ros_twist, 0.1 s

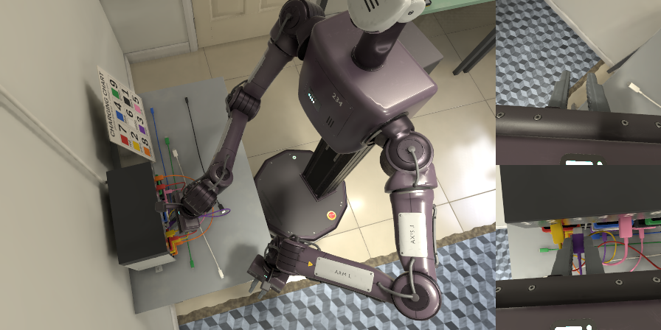R 619 27 205, 46 -11 -88, -23 -97 0, 14. L 492 320 119, 51 28 -81, 48 -88 0, 21. Base. Camera 566 312 1255, -21 -30 -93, -88 48 4

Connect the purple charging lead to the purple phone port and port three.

right_twist: {linear: {x: 0.000, y: 0.000, z: 0.000}, angular: {x: 0.00, y: 0.00, z: 0.00}}
right_gripper: {position: 0.000}
left_twist: {linear: {x: -0.003, y: -0.007, z: 0.000}, angular: {x: 0.00, y: 0.00, z: 0.00}}
left_gripper: {position: 0.021}
cmd_vel: {linear: {x: 0.000, y: 0.000}, angular: {z: 0.00}}
